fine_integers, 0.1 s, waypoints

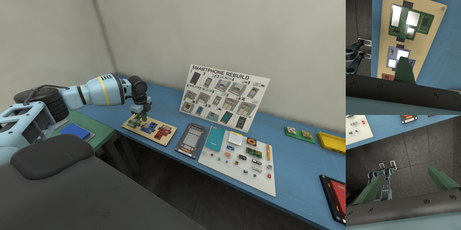R 335 -384 1141, 0 0 -100, 0 -100 0, 110. L 514 415 888, -1 0 -100, 100 3 -1, 0. Base. Head 29 43. Camera 155 40 1379, 64 35 -68, 48 -88 0
33533,-38392,114130,31381,11,20,11000,51434,41509,88752,-21892,-22494,75,0,0,0,0,4991,7508

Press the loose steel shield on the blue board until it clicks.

33574,-38358,114101,31415,9,16,11000,51328,41517,88840,-21748,-22664,-1,47,43,21,4,4940,7506
